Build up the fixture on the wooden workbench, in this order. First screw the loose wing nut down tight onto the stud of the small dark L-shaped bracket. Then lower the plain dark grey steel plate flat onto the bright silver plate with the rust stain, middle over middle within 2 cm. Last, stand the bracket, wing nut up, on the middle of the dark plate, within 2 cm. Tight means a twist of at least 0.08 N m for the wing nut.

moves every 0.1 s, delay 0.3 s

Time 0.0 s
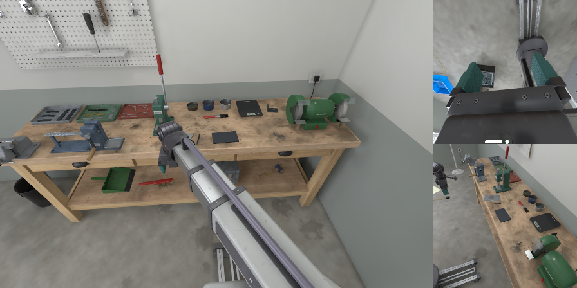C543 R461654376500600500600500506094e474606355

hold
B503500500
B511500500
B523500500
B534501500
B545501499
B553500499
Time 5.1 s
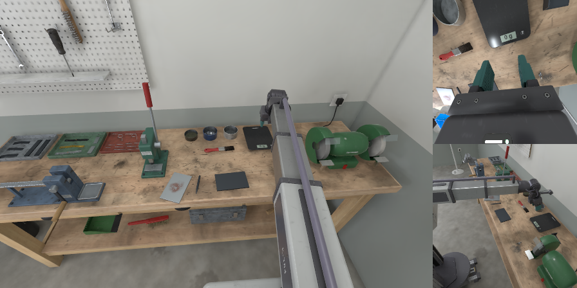C543 R568652452502595532600499496044e561606410

R550497535505501499500
R542497530505501500500
R530497522504501500500
R516498512
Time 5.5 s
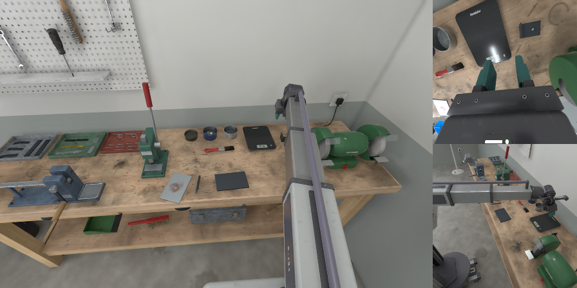C543 R589651467502592538600500495039e579606422

R506499504501501500497
R500500500500500500500
hold
hold
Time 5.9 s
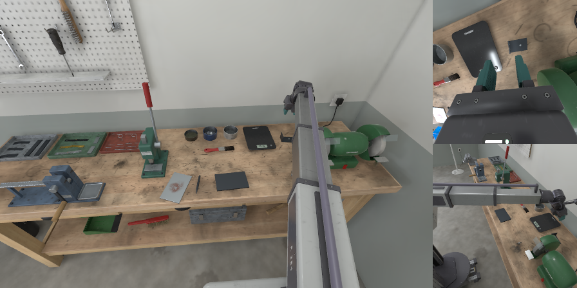C543 R600650474503591542600500494039e591606430

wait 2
R500501500
R500506500e500506500
R500513500e500513500
R500520500e500519500
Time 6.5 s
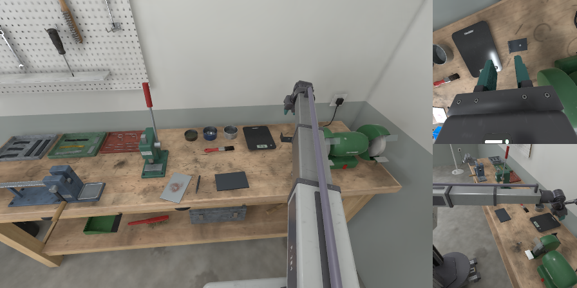C543 R599650474503591542600500494036e591606430

R500525500e500522501
R500530500e500524503
R500530500e500524503
R500530500e500523502
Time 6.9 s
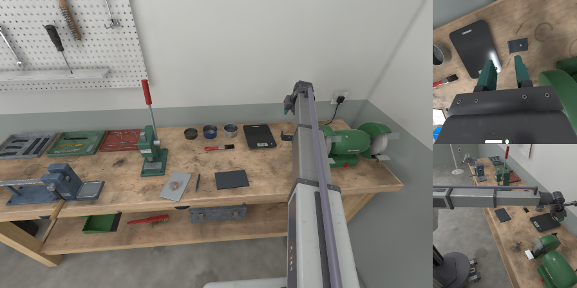C543 R599650474503591542600500494036e591606430

R500530500e500523501
R500529500e500524500
R500529500e500523500
R500529500e500524500
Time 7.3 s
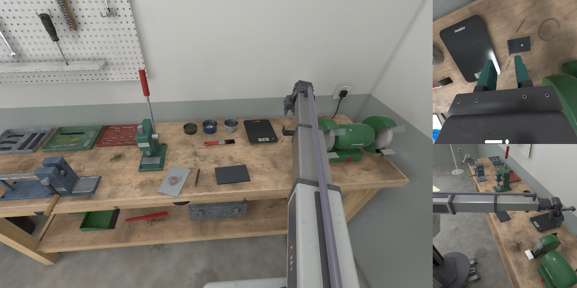C543 R599650474503591541600500494036e591606430

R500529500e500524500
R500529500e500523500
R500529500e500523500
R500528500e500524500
